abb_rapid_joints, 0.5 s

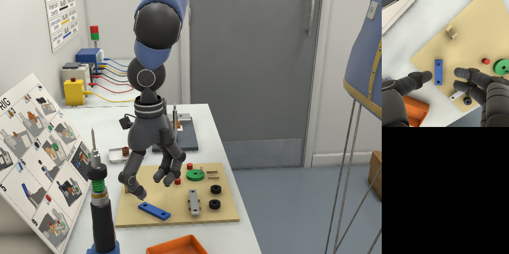R joints 106 -5 -121 89 -58 17 -45, 706 216 60, -1 -1 -100, -64 -77 1, 44, tips 0 -40 166, 15 27 160, -15 28 160. Torso joints 688. Camera 622 989 520, 0 -93 -38, -100 0 -1
MoveAbsJ [105.8,-5.3,-121.1,89.4,-57.9,16.6,-45.5], vmax, fine, tool0;
g_MoveTo 44.4;
Set_thumb [0.0,-39.8,165.9];
Set_index [15.2,26.5,159.9];
Set_middle [-15.2,27.9,160.2];
Set_torso [687.7];

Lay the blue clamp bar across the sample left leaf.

MoveAbsJ [104.3,-7.3,-121.3,87.0,-57.2,15.9,-46.3], vmax, fine, tool0;
g_MoveTo 28.0;
Set_thumb [0.0,-27.1,159.0];
Set_index [15.2,24.7,159.5];
Set_middle [-15.2,24.2,159.7];
